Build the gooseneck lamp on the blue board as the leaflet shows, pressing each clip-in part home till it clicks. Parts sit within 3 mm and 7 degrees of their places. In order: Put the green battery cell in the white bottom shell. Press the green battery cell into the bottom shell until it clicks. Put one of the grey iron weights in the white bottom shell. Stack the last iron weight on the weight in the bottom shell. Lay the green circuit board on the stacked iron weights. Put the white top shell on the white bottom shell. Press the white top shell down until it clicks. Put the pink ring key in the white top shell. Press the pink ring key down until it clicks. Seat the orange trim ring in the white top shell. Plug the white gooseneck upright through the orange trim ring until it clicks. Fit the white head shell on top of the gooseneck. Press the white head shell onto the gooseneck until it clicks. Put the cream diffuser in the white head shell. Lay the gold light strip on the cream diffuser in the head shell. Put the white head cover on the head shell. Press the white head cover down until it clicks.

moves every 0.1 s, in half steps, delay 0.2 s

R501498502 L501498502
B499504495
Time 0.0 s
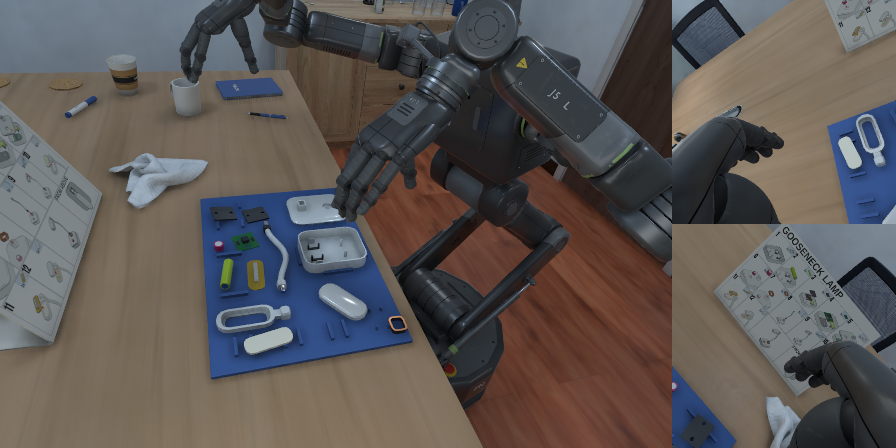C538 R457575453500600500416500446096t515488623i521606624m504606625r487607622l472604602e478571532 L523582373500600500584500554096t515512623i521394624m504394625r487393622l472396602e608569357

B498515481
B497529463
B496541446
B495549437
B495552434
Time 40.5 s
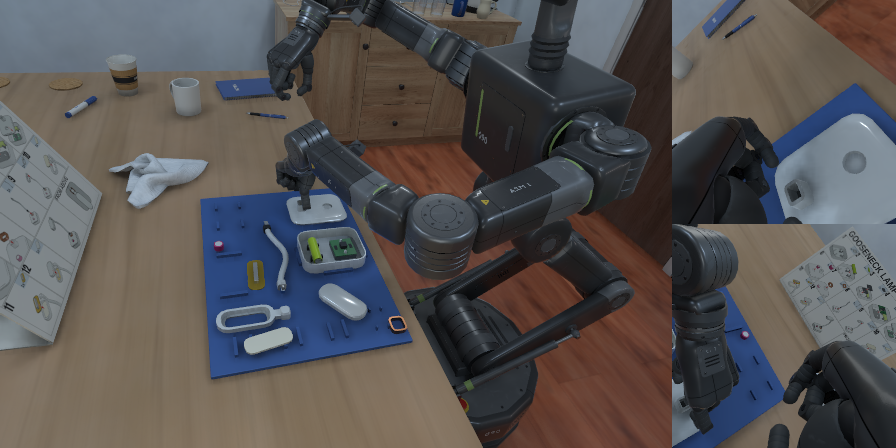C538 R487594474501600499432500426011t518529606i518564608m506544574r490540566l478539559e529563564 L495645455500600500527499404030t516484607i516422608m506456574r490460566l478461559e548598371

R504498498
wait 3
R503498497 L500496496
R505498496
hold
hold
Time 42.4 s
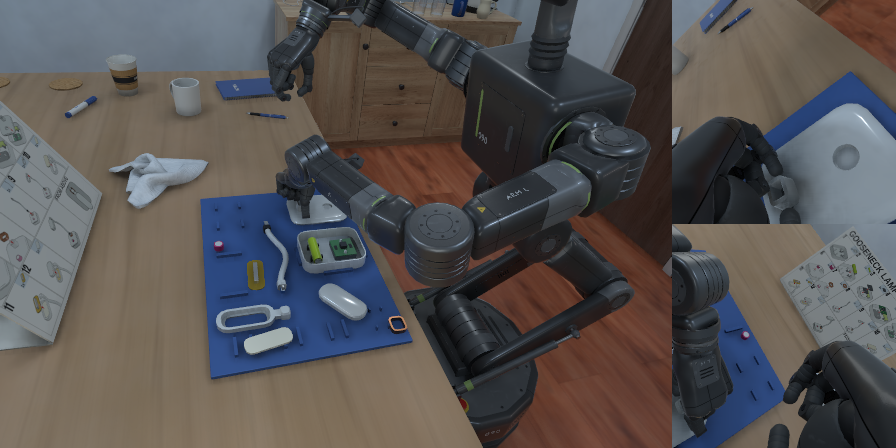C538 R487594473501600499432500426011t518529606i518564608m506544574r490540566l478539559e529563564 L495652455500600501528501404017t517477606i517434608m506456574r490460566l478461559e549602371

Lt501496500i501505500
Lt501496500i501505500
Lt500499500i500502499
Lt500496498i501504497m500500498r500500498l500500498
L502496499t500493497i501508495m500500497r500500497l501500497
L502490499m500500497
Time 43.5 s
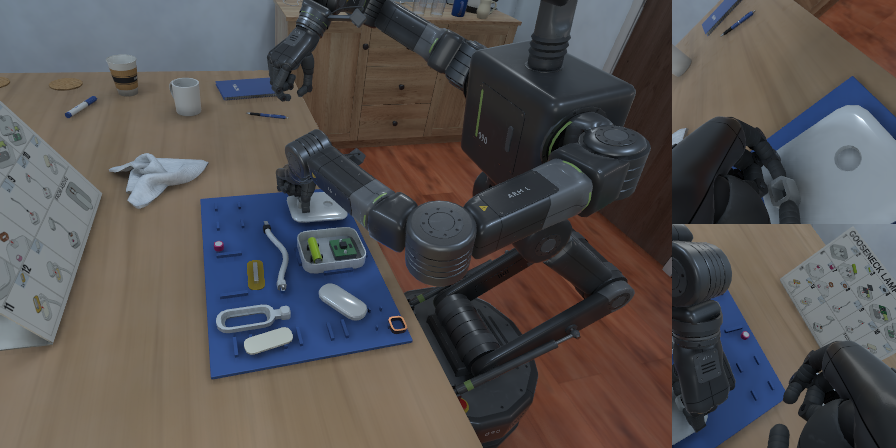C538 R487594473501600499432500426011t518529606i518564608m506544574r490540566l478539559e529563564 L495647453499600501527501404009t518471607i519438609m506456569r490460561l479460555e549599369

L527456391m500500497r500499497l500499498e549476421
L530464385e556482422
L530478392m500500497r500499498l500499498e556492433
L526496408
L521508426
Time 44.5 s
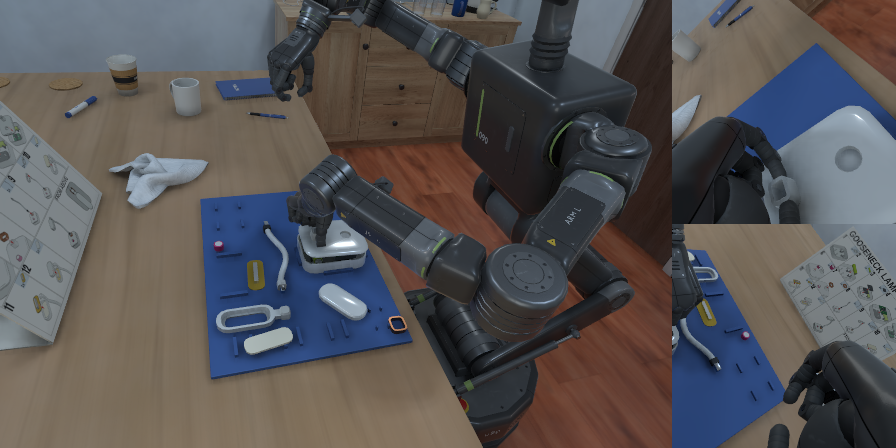C538 R487594473501600499432500426011t518529606i518564608m506544574r490540566l478539559e529563564 L504642418500600501527501404010t518471607i519438609m506455563r490458556l478459551e568597345

hold
L501500502498500496500
L499502503501500491500
L499508503
L500512500
L502514499
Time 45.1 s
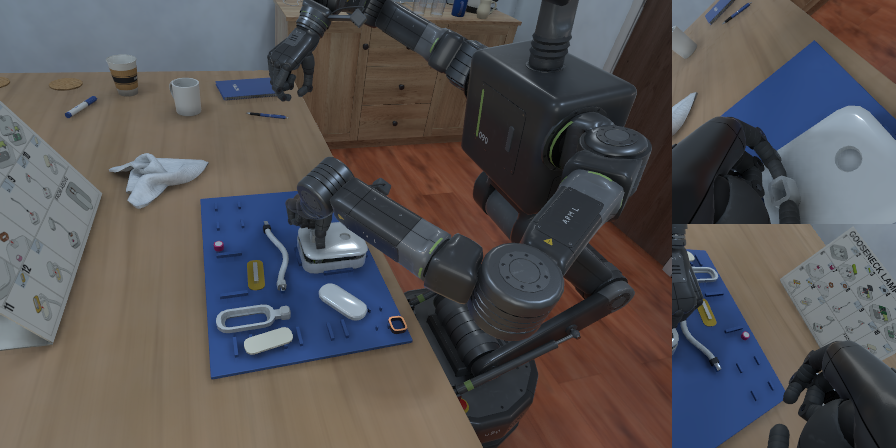C538 R487594473501600499432500426011t518529606i518564608m506544574r490540566l478539559e529563564 L504643419503600501527500404010t518471607i519438609m506455563r490458556l478459551e566598347

L502510499
hold
hold
hold
L502500499t500494497i500508496r500499499
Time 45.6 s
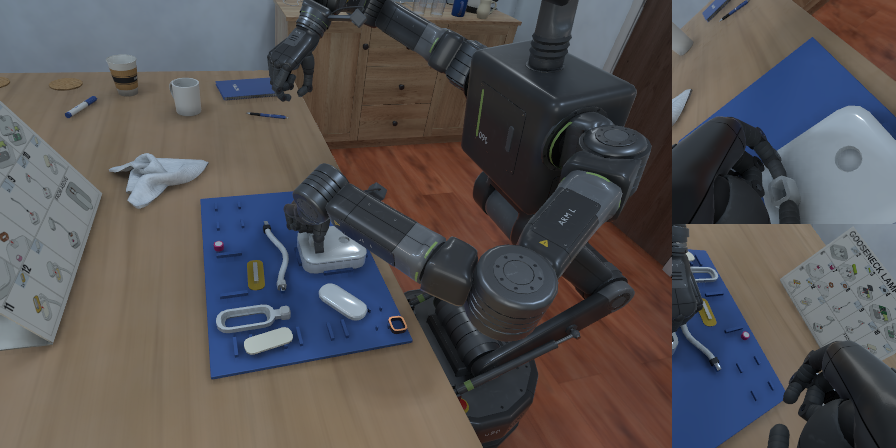C538 R487594473501600499432500426011t518529606i518564608m506544574r490540566l478539559e529563564 L503646419504600501527500404010t518471607i519438609m506455563r490458556l478459551e566599347

L502502499t500498499i500503499r500499500
Lt500501500i500499500r500501500
L504500498t500502500i501499500r500501500
L511498500t500503500i500498500
L519496503499502503500t500503500i500497500
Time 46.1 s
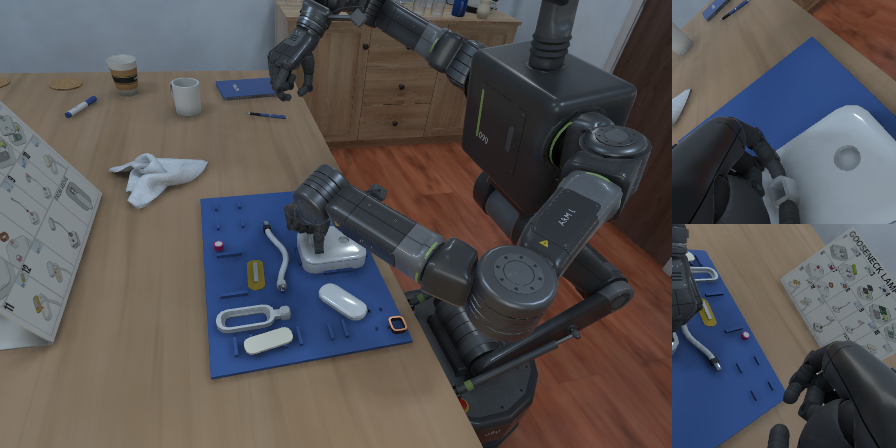C538 R487594473501600499432500426011t518529606i518564608m506544574r490540566l478539559e529563564 L504646419504600501527500404011t518472607i518436609m506455563r490459556l478459551e567599347

L529496507500502504500t499505500i499493500m500500502r500500501l500501501
L535498507498502505500i499493499m500501506r500501504l501502503
L535500507m500502507l500502505
L528504505500500504500t500501499m500501507r500501506e512496488
L517510504m500500505r500500505l500500502
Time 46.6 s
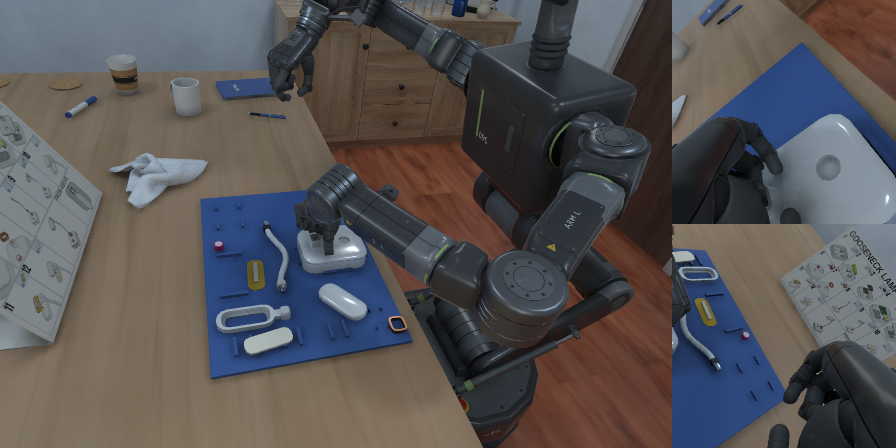C538 R487594473501600499432500426011t518529606i518564608m506544574r490540566l478539559e529563564 L510646420501600500526499404020t517478607i517429608m506456568r490460559l479461554e570599344

L507516501m500500504r500500504l501500502
L503516501i499500500m500500502
L504520498m500500501r500500502l501500502
L504522498l500500502
L504522498l500500502
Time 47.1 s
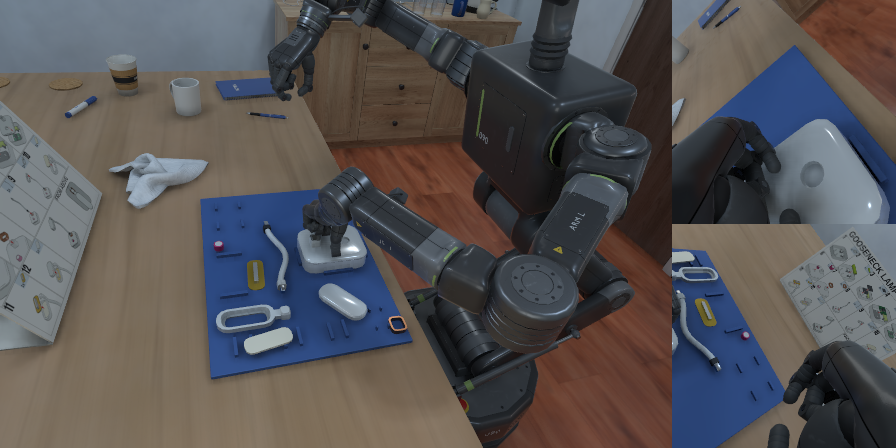C538 R488594473500600499432500426011t518529606i518564608m506544574r490540566l478539559e529563564 L511648421499600501527501404020t516478605i517429606m506457574r490460565l479461558e571600343

Lt500497501i500503501m500500499r500500499
L504520498t501494500i501506500m500500497r500500497l501499498
Lt501492499i501508499
L503520497499502498500m500500497r500500497
Lt501495501i500502501m500500497r500500497l500500498
Lt501499502i500499502m500500497l500500498
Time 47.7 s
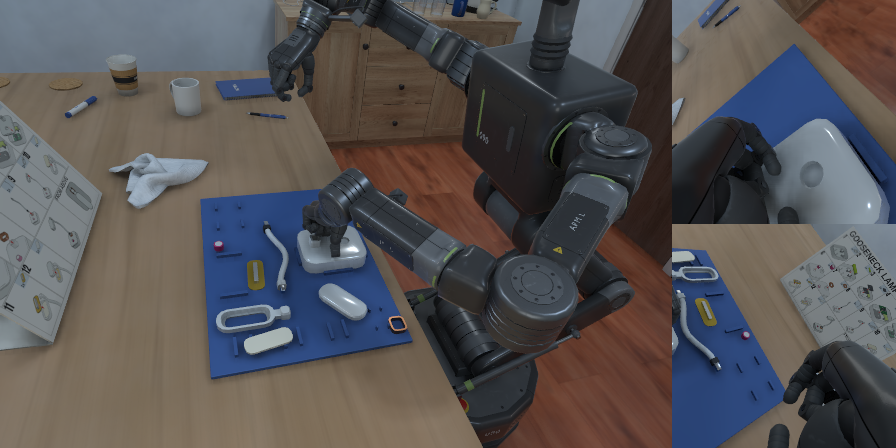C538 R487594473501600499432500426011t518529606i518564608m506544574r490540566l478539559e528563564 L511648421499600500527501404015t516475604i518434605m506457571r490460563l479460557e571600343

Lt500501502i499498502m500500497r500500497l500500498
L506510498t500502502i499497502m500500499r500500499
L506498498t499506503i499494503m500500502r500500502l501500501
L504480498t499510504i498490503m500500506r500500502l500500502
R502496499 L502462499t499511503i499490502m500500506r500499504
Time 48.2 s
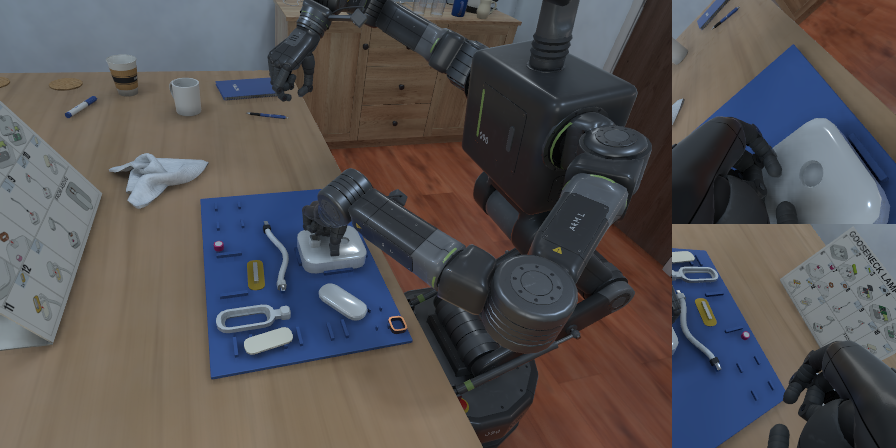C538 R487594473501600499432500426011t518529606i518564608m506544574r490540566l478539559e528563564 L511648421499600500526501403012t517472604i518433605m506457567r490460560l479460555e571600343

L480452500500488500500i499493501r500499504l500500502
L445458497500468500500i500497500
L405474497500448500500i500499500r500500502l500500502e462476527
L377486498500434500500e452478540
L367496498500428500500e446482551
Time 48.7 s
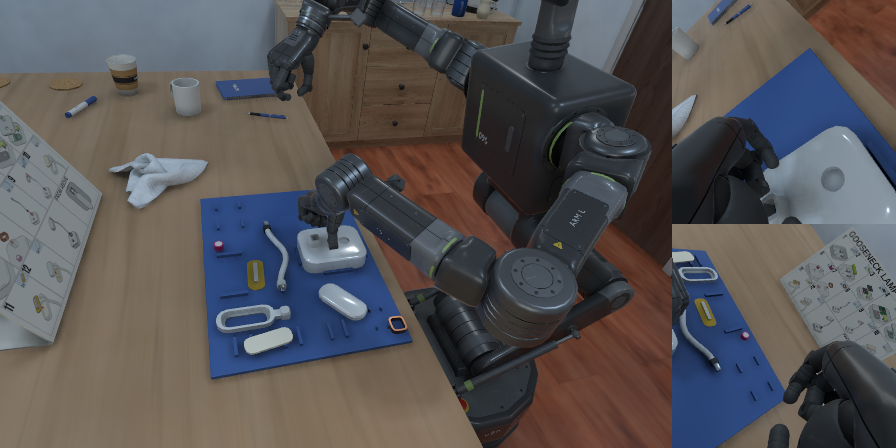C538 R487594473500600499432500426011t518529606i518564608m506544574r490540566l478539559e529563564 L505640420500600500538500408029t516484607i516422608m506457574r490459565l479460558e567595345

L365502499499426503500l500501501e441486562
L368508497499428503500e440490569
L377512498499432503500e442494574
L393514498499440503500e450498576
L410518497499450503500e457500573
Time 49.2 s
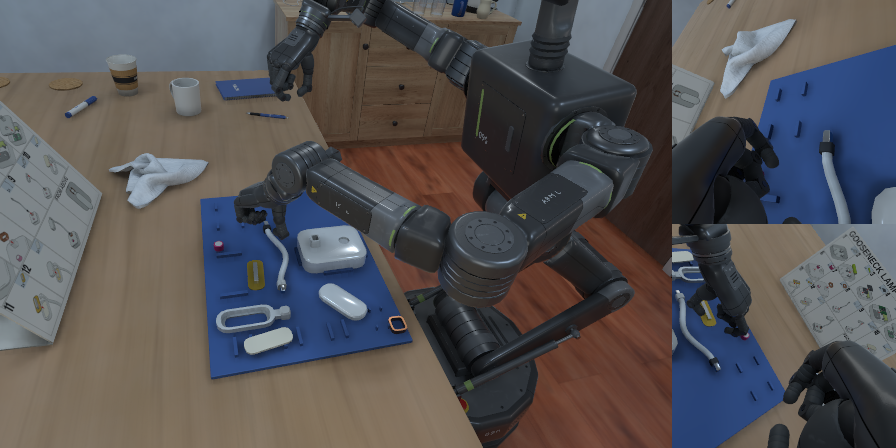C538 R487594473501600499432500426011t518529606i518564608m506544574r490540566l478539559e529563564 L473641420501600500583499444029t516484607i516422608m506457574r490459566l478461559e553592360

L434522498499464503500
L460526497499476503500
L482522499499488503500
L495512498
hold
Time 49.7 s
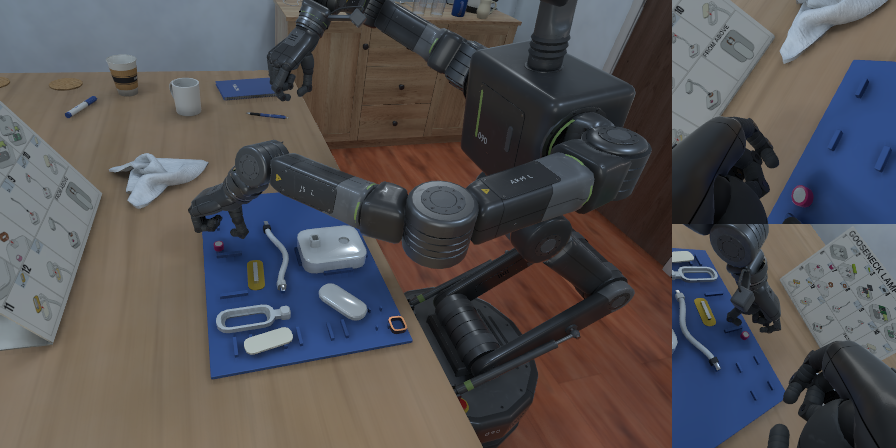C538 R487594473501600499432500426011t518529606i518564608m506544574r490540566l478539559e529563564 L455646419500600500597500474029t516484607i516422608m506457574r490459566l478461559e546593372

hold
hold
L504510498t501497499i500505500
L504520500
L504528498t501495499i500505500
L502524499t501496500i501505500
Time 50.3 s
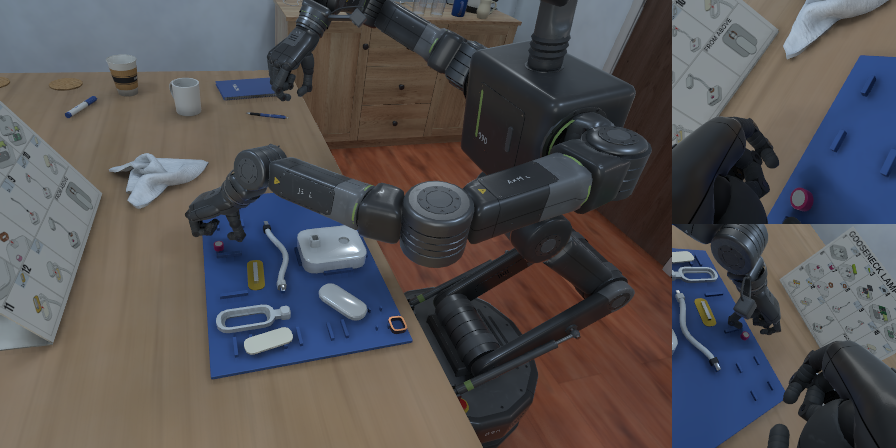C538 R487594473501600499432500426011t518529606i518564608m506544574r490540566l478539559e529563564 L455648419499600500597500475027t516482607i516425608m506457574r490459566l478461559e546594373

L502522499i501505500
L503516501t500498500i500505500
Lt500498500i500505500
Lt500497500i500505500
Lt501496500i501505500
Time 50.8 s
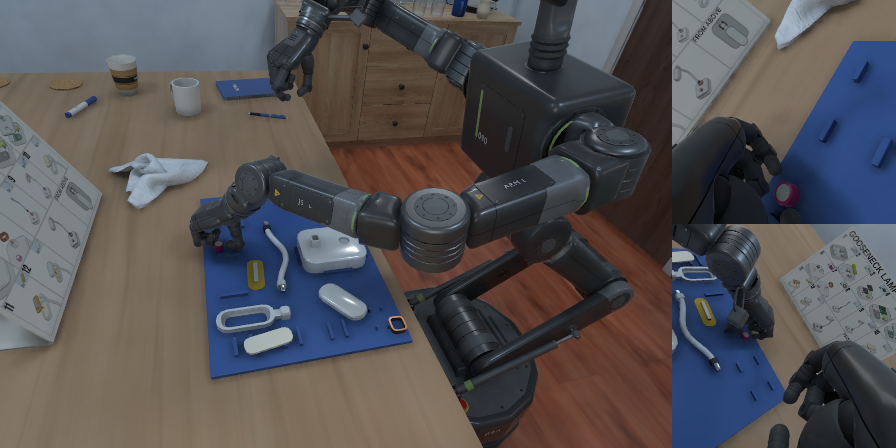C538 R487594473501600499432500426011t518529606i518564608m506544574r490540566l478539559e529563564 L455654420499600500597500475018t517477606i517432608m506457574r490459566l478461559e547597374

Lt501496500i501505500
Lt501496500i501505500
Lt500496500i500505500
Lt500496500i500505500
Lt500501500i500501500
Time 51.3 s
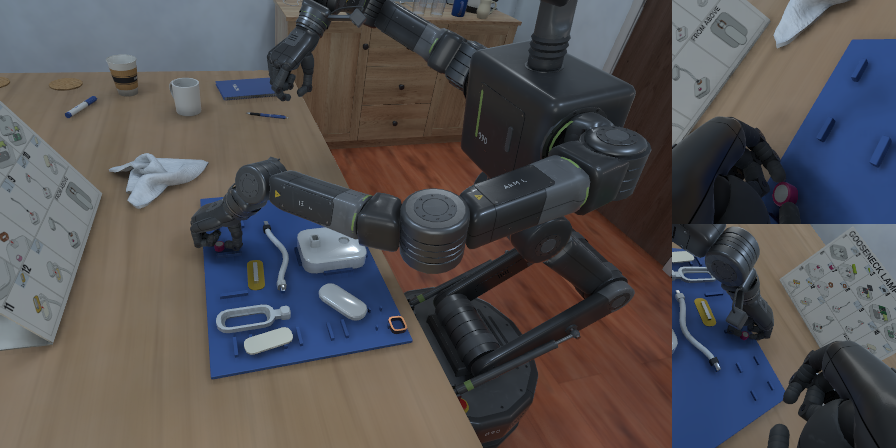C538 R487594473501600499432500426011t518529606i518564608m506544574r490540566l478539559e529563564 L455654420499600500597500475009t518472607i518440608m506457574r490459566l478461559e547597374

Lt500498498i501503498m500500499r500500499l501500499
Lt500494497i501506496m500500497r500500497l501500497
L504496498t500492497i501507496
L504490498t500493497m500500497r500500497l501500497
L504478498i502509495m500500497r500500497l501499498
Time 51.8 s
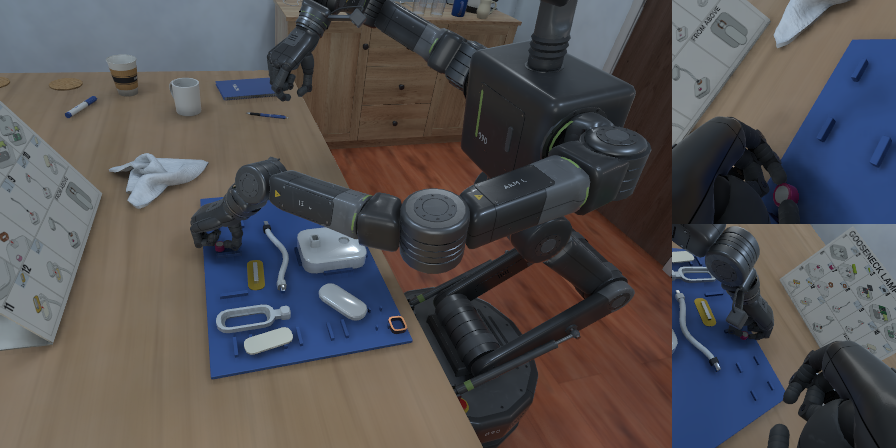C538 R487594473501600499432500426011t518529606i518564608m506544574r490540566l478539559e529563564 L455654419499600500597500475007t518470607i518440608m506457571r490460564l479461557e547597373

L511464500500504500500t500497497i501507496m500500497l501499498
L535454500500520500500t500499498i501504497m500500497r499500497l500500498
L564452501500538500500i501505497m500500497l500500498e526480443
L594454501500558500500t499499498r500499498e540486426
L614458504502572499500t499498498m500499498r500499498l500499499e548492423
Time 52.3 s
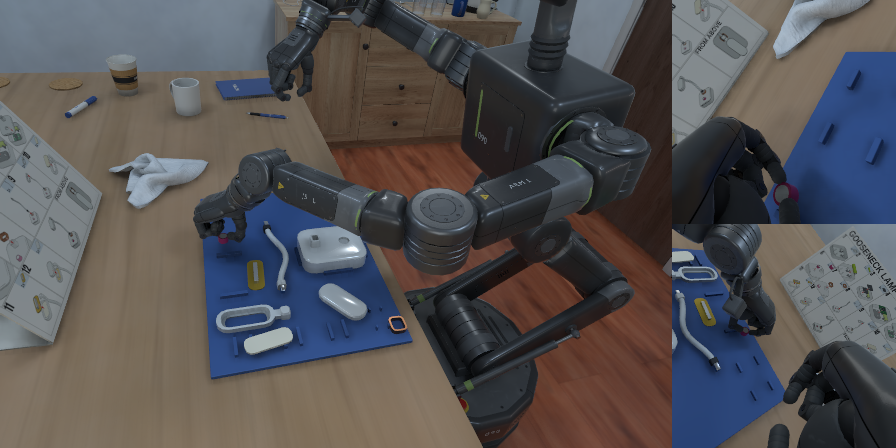C538 R487594473501600499432500426011t518529606i518564608m506544574r490540566l478539559e529563564 L461646420499600499593500464007t518470607i518440608m507457567r490460560l479460554e549594367

L629464506502582499500t499497498i501506497m500499498r500499498l500499499
L633472507501584497500t499496498i501507497m500499498l500499499
L634478508499586498500t500495497m500499498r500499498l500499499
L633484507499584498500i502508496l500499499
L627492507501580497500t500495497i502509495e533512471
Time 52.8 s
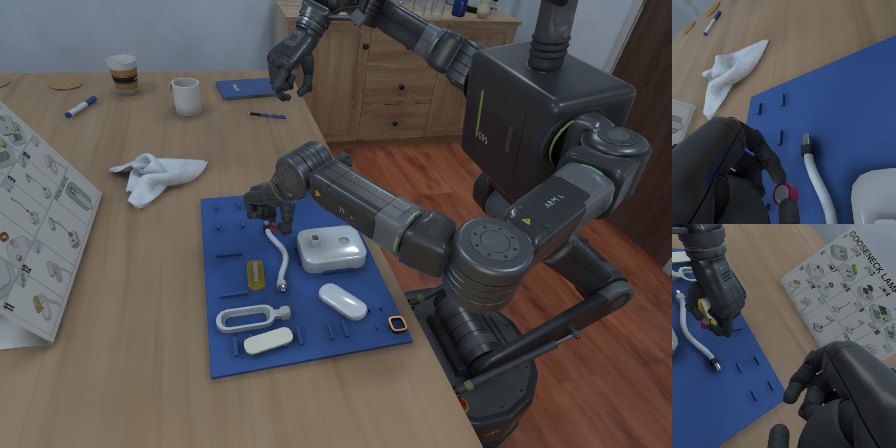C538 R487594473501600499432500426011t518529606i518564608m506544574r490540566l478539559e529563564 L490638421499600499553500415007t518470607i518440608m507455564r490459557l478459552e561594351

L617498505501574497500r499499499e527510478
L600508505501564497500e520512485
L580516503501550497500
L551526502501534497500
L527528502499518498500
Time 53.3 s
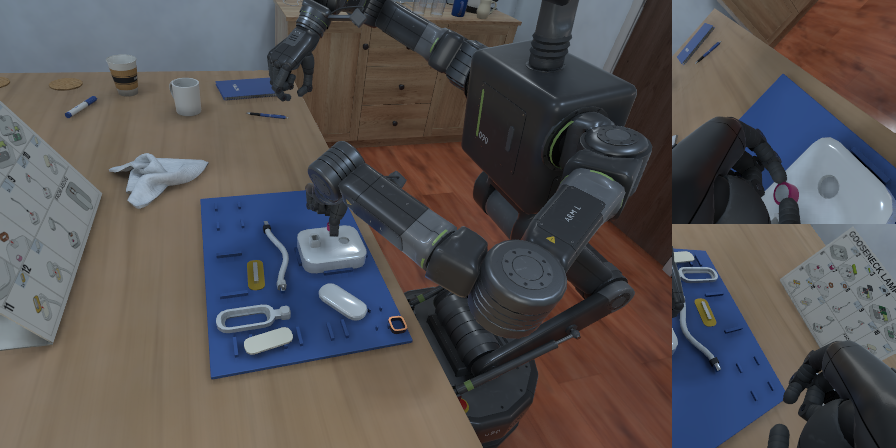C538 R487594473501600499432500426011t518529606i518564608m506544574r490540566l478539559e529563564 L515639422499600500500500400007t518469607i518440608m506455563r489457556l478458551e568597345

L512518502
L507506501500502500500
L503498501
L502498499
hold
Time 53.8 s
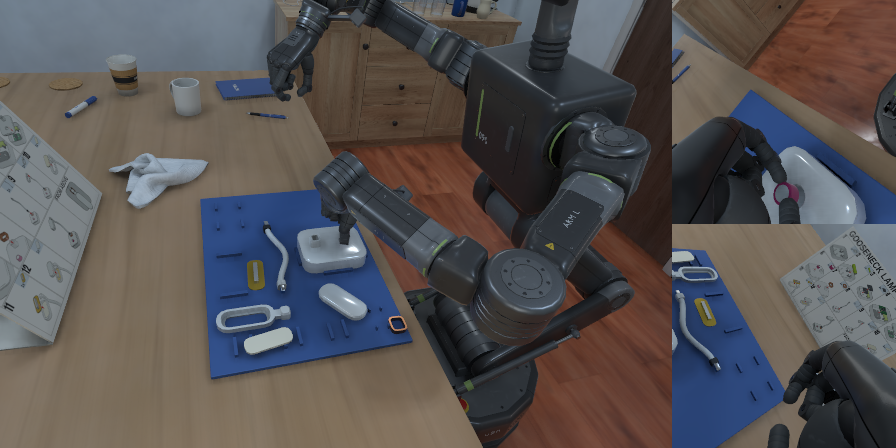C538 R487594473501600499432500426011t518529606i518564608m506544574r490540566l478539559e529563564 L519643423500600500491500400007t518469607i518440608m506455563r489457556l478458551e568599345

L502500499502500499500
L501502502505500496500
L501506502
L501512502
L503514501
L503512501
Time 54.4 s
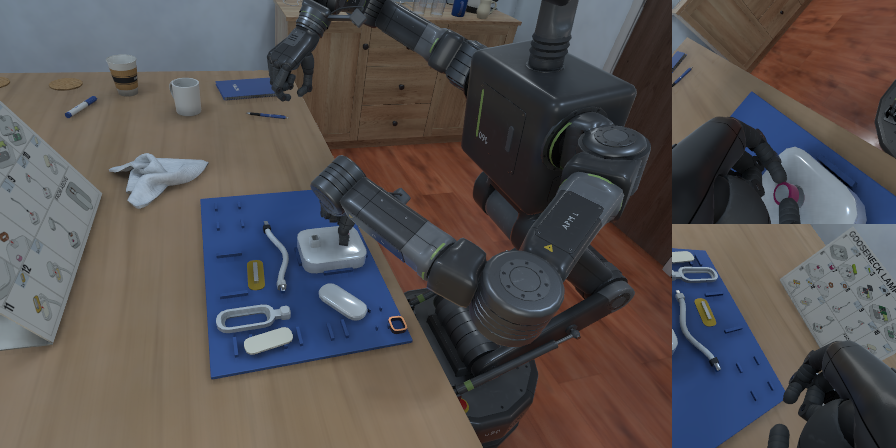C538 R487594473501600499432500426011t518529606i518564608m506544574r490540566l478539559e529563564 L519644423502600502491502400007t518469607i518440608m506455563r489457556l478458551e568601346

L502506499
L502502499
hold
Lt499498497i501507496l500500499
Li501506497
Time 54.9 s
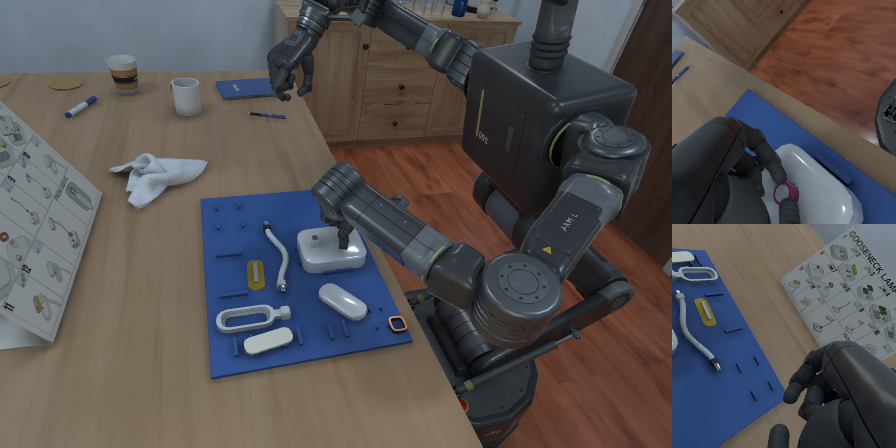C538 R487594473501600499432500426011t518529606i518564608m506544574r490540566l478539559e529563564 L519646423502600502491502400007t518469607i518440608m506455563r489457556l478458551e568602346

Lt499499499i501505498
L502500499t500499500i500502499l500500501
L502502499t500500501i500499500
L501502497t500501500i500498500
L501500497t500503500i500498500
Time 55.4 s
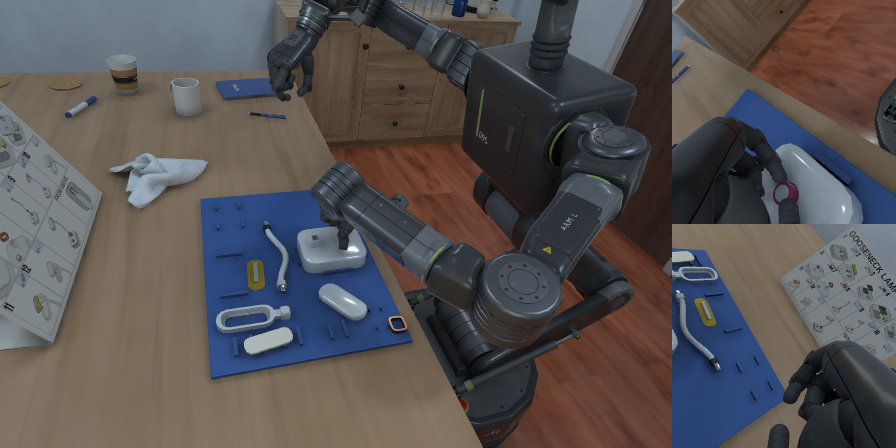C538 R487594473501600499432500426011t518529606i518564608m506544574r490540566l478539559e529563564 L519646423502600502491502400008t518470607i518439608m506455563r489457556l478458551e569602346

L501490497t500504500i500497500
L501482497t500505500i499494500m500501502r500501501l501500501
L500480489t499502500m500501505r500500503l501501503
L498486481499500503500m500502507r500501504l501502505
L496494476497500503500i499500499m500501507r500502507l500501503
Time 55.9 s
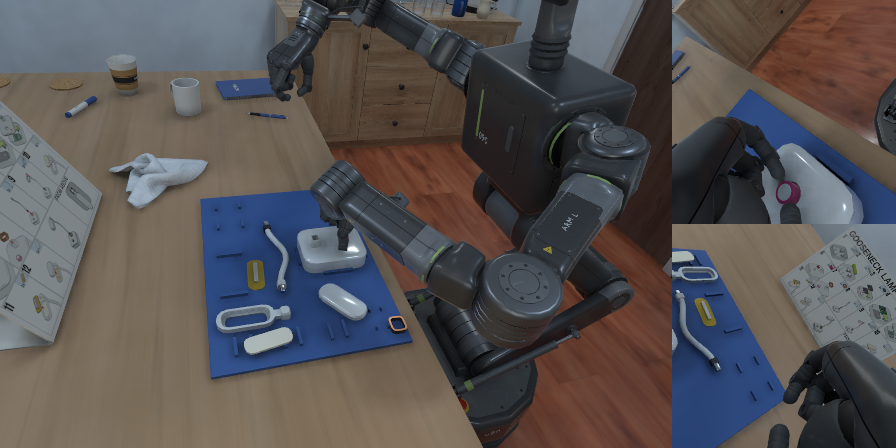C538 R487594473501600499432500426011t518529606i518564608m506544574r490540566l478539559e529563564 L519644422502600502491502400016t518475607i518433608m507456565r489458557l478458552e569601345

L497502477m500500506
L498510486r500501505l500500502
L500516496
L502516499m500500501
L502516499498500501500l501500501e500500500
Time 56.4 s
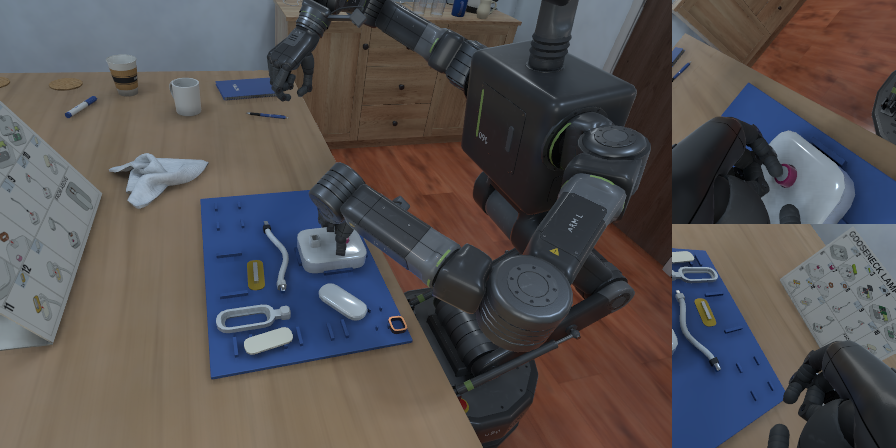C538 R487594473501600499432500426011t518529606i518564608m506544574r490540566l478539559e529563564 L518645418500600501491501400015t517474607i517433607m506456573r490460565l478460557e570601344

Ll501500501
Li499498503
L503512497
Li499497504l500501501
hold
L503506497t499505500i498491505
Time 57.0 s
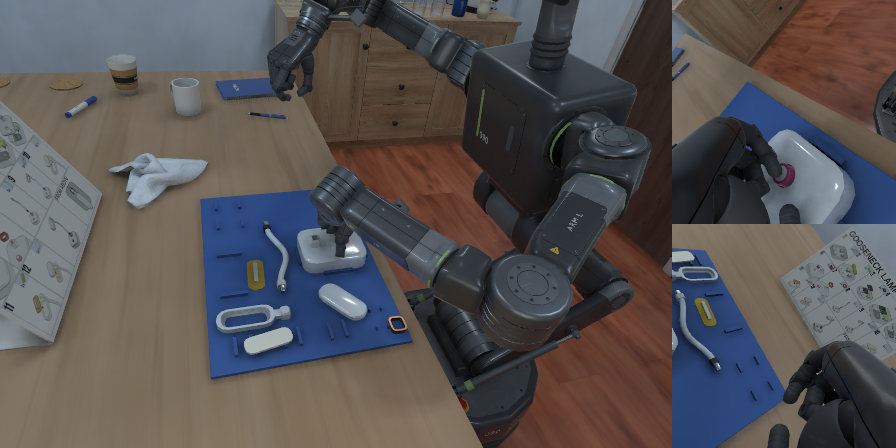C538 R487594473501600499432500426011t518529606i518564608m506544574r490540566l478539559e529563564 L517646419500600501491501400014t517474607i518434605m507457574r490460566l478461559e570601344

L503496497i498490505l501500501
L504482494i498489505
L508466492500498500500i498489504
L521462472502492499500
L540470440504486498500i500503498
L557488404506478498500i501506497e601488436
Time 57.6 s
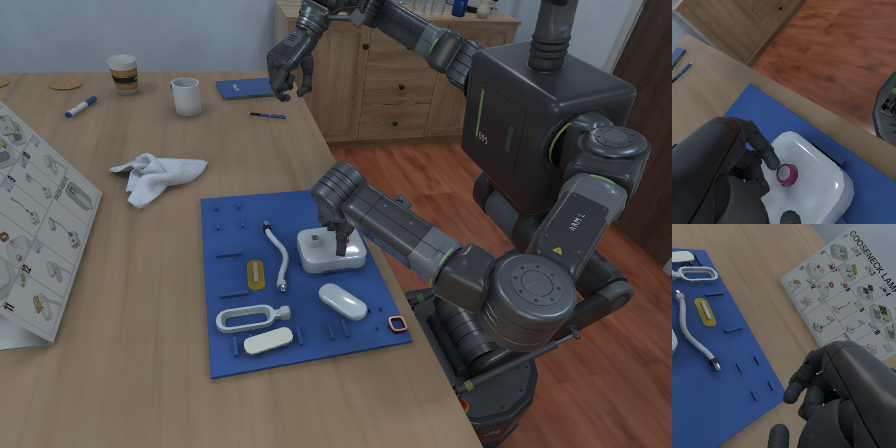C538 R487594473501600499432500426011t518529606i518564608m506544574r490540566l478539559e529563564 L519641416500600501493501400025t516479607i515421611m507456574r490460566l479461560e572599342

L569508386507476497500e625490432
L573520380507474497500e635488440
L571526385507474497500
L562524400506478498500
L553524415506482498500
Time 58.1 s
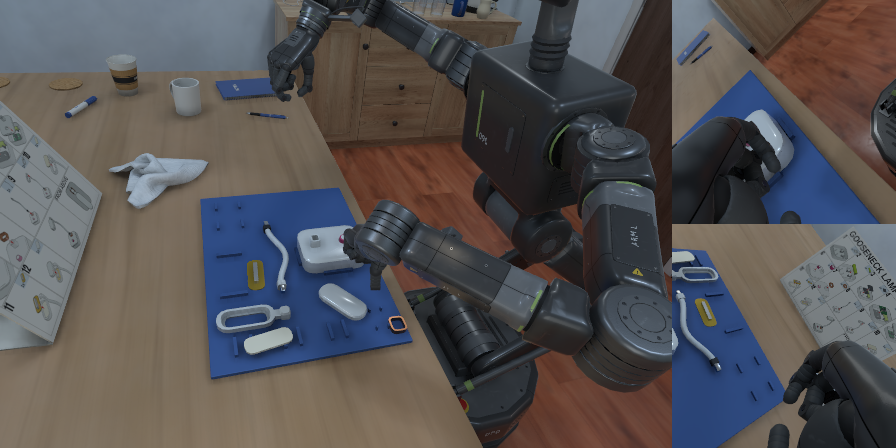C538 R487594473501600499432500426011t518529606i518564608m506544574r490540566l478539559e529563564 L534643391501600507513507401023t516479607i516427608m507456574r490460566l479461560e601596327

L541520437504486498500
L527518456502490499500
L517514478
L507506491499498498500
hold
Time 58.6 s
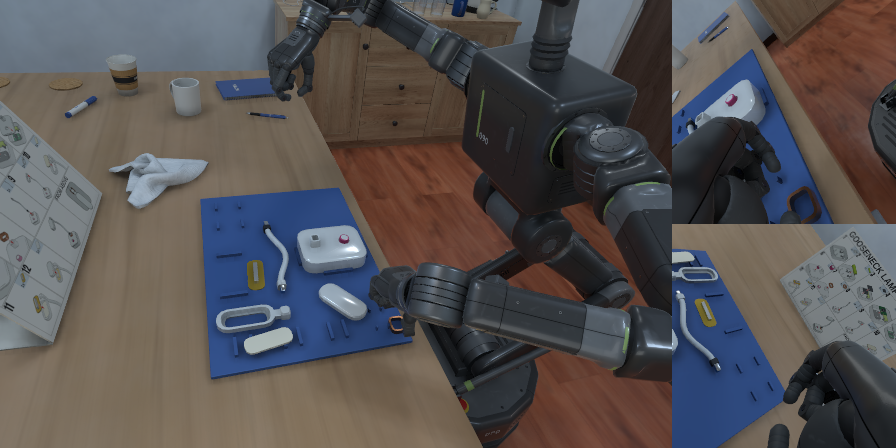C538 R487594473501600499432500426011t518529606i518564608m506544574r490540566l478539559e528563564 L543648376501599510524510403023t516479607i516427608m507456574r490460566l479461560e618593325

hold
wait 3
L500500504
hold
hold
hold
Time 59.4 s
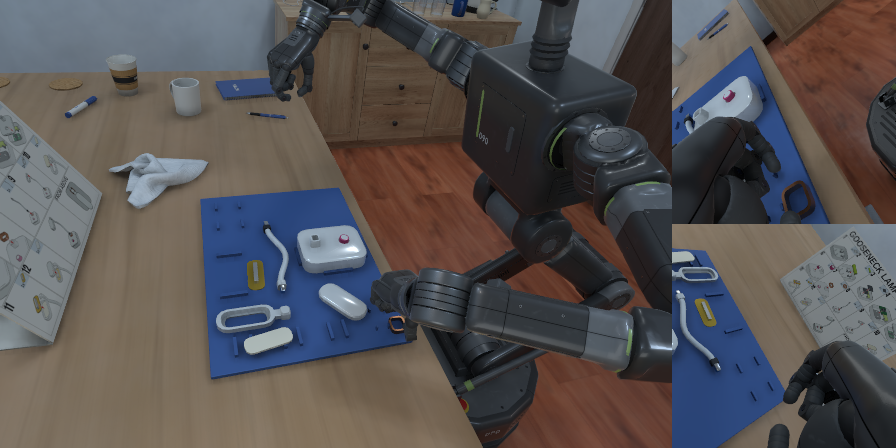C538 R487594473501600499432500426011t518529606i518564608m506544574r490540566l478539559e528563564 L543648376502599510524509403023t516479607i516427608m507456574r490460566l479461560e617594325

L503508501497500503500
L503518501493500505500
L503526501493500503500
L501524502
L501520502
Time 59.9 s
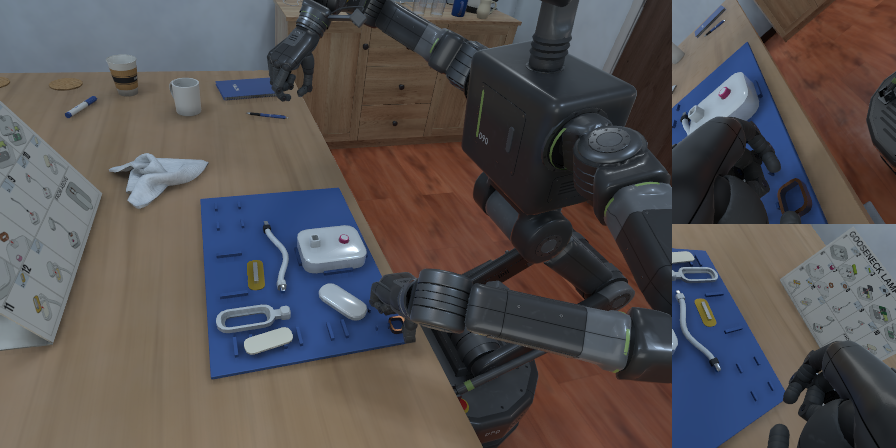C538 R487594473501600499432500426011t518529606i518564608m506544574r490540566l478539559e528563564 L543652376500600507524507403023t516479607i516427608m507456574r490460566l479461560e618594325

L501512502
L503506501
hold
hold
hold
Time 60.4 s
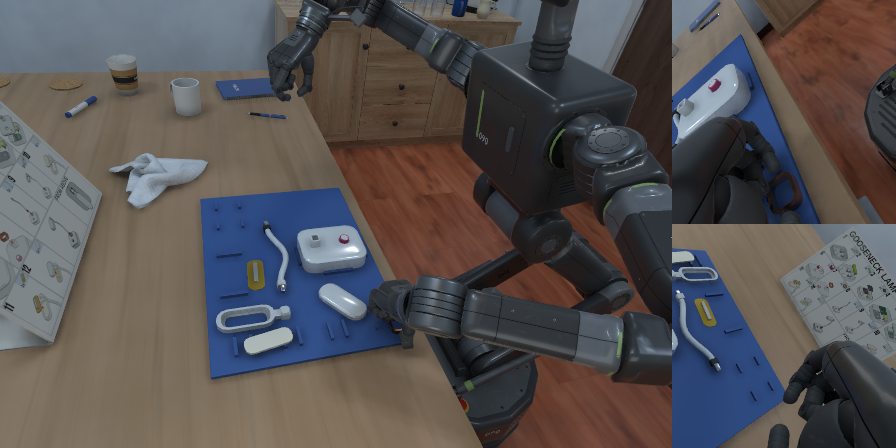C538 R487594473501600499432500426011t518529606i518564608m506544574r490540566l478539559e528563564 L543655376500600506524506403023t516479607i516427608m506456574r490460566l479461560e617595325

L501498502i500503500
L501500502t501497500i501505500
Li501505500
Lt501496499i501505500
Lt500496499i500505500
Lt500500499i500502499
Lt500497498i501505497m500500498r500500498l500500498
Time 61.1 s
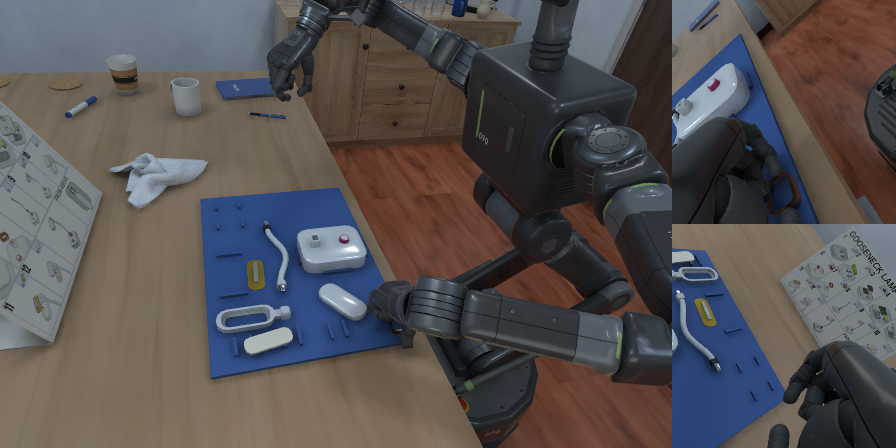C538 R487594473501600499432500426011t518529606i518564608m506544574r490540566l478539559e528563564 L543655376500600506524506403017t517476607i517433608m507456574r490460566l479461560e617595325

Lt500493497i501508496m500500497r500500497
L503494501t500492498m500500497l501500497
L501488502t501491497i502510496m500500497r500500497
L499476503m500500497r500500497l501499498
L493464509m500500497l500500498
